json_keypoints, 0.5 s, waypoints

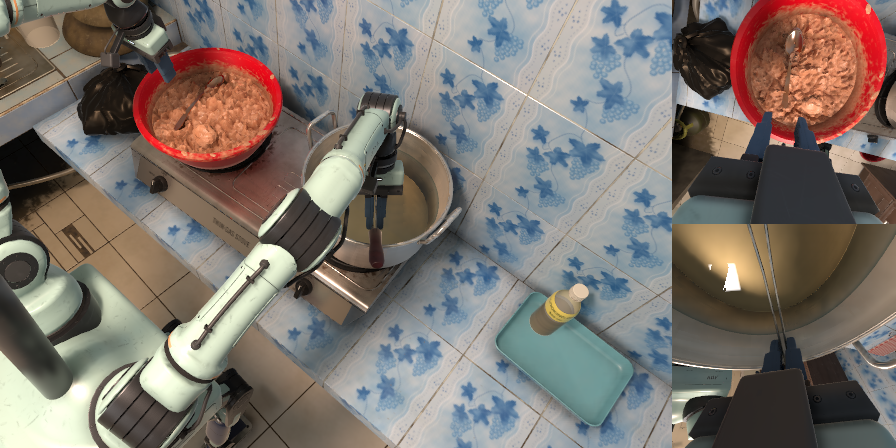R 447 -196 277, -30 -32 -90, 62 -78 7, 10. L 391 329 360, 17 1 -99, 11 -99 1, 34. Camera -25 -433 1169, 41 28 -87, 64 -76 5
{"right": {"points": [482.6, -158.3, 384.5, 437.6, -184.8, 275.4, 456.2, -208.2, 277.6]}, "left": {"points": [370.4, 327.5, 478.4, 393.7, 302.0, 360.4, 387.5, 355.6, 359.9]}}

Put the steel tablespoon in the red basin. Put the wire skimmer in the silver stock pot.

{"right": {"points": [484.9, -159.0, 372.3, 443.1, -187.6, 263.0, 455.4, -203.4, 264.3]}, "left": {"points": [370.7, 327.5, 478.4, 393.9, 301.9, 360.4, 387.7, 355.6, 359.9]}}
